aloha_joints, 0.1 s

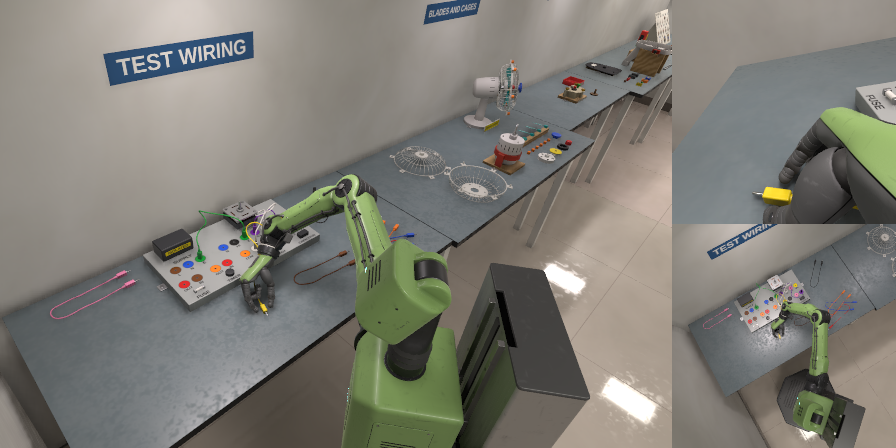R joints -45 110 85 64 112, 384 -362 14, -41 56 -72, 81 59 0, 14, tips 16 26 124, 15 68 125, 7 44 74, -10 40 66. Torso joints 463. Base. Camera 160 462 957, 5 -79 -61, -99 -12 9
[-0.785, 1.927, 1.477, 1.117, 1.958, 0.15, 0.016, 0.026, 0.124, 0.015, 0.068, 0.125, 0.007, 0.044, 0.074, -0.010, 0.040, 0.066, 0.463, 0.000, 0.000, 0.000]

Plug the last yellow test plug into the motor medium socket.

[-0.788, 1.929, 1.475, 1.119, 1.956, 0.07, 0.014, 0.031, 0.124, 0.015, 0.063, 0.125, 0.007, 0.044, 0.074, -0.010, 0.040, 0.066, 0.463, 0.000, 0.000, 0.000]
